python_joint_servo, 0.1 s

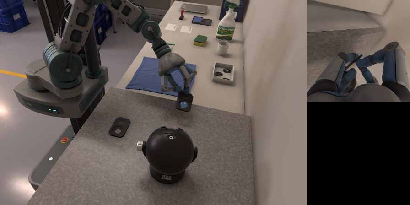R joints -70 -69 23 116 56 18 54, 25 593 71, 44 66 -61, 36 49 79, 0, tips 0 -15 160, 21 0 124, 0 0 148, -21 0 124. Torso joints 530. Camera 687 641 594, -72 -19 -66, -28 96 3
arm.servo_j([-1.219, -1.199, 0.398, 2.032, 0.973, 0.319, 0.938])
arm.gripper.move(0.000)
arm.move_thumb(0.000, -0.015, 0.160)
arm.move_index(0.021, 0.000, 0.124)
arm.move_middle(0.000, 0.000, 0.148)
arm.move_ring(-0.021, 0.000, 0.124)
torso.move(0.530)

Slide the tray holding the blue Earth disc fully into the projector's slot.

arm.servo_j([-1.094, -1.214, 0.235, 2.085, 0.820, 0.320, 0.931])
arm.move_thumb(0.000, 0.012, 0.144)
arm.move_index(0.021, 0.000, 0.125)
arm.move_middle(0.000, -0.012, 0.140)
arm.move_ring(-0.021, 0.000, 0.125)
